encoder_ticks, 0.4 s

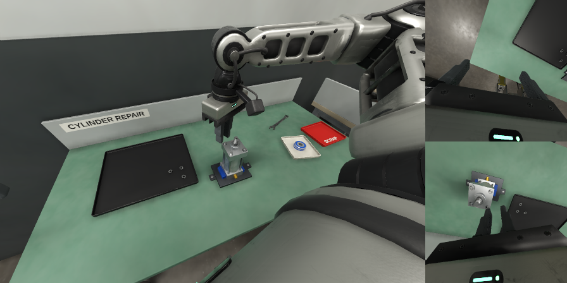R joints 120 62 -110 128 -76 86 48, 340 -229 207, 1 0 -100, -25 97 0, 20. L joints -31 133 36 112 123 -74 42, 395 257 253, 0 0 -100, 0 -100 0, 110. Torso joints 451. Base. Head -33 45. Camera 109 -44 477, 59 -39 -71, -54 -84 0
3412,2755,791,3499,1187,3032,2595,20,1691,3564,2456,3317,3447,1201,2523,110,451,0,0,2048,1673,2559

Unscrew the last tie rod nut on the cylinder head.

3441,2934,769,3577,1151,3096,2797,21,1690,3564,2456,3317,3445,1202,2523,110,452,0,0,2048,1674,2559
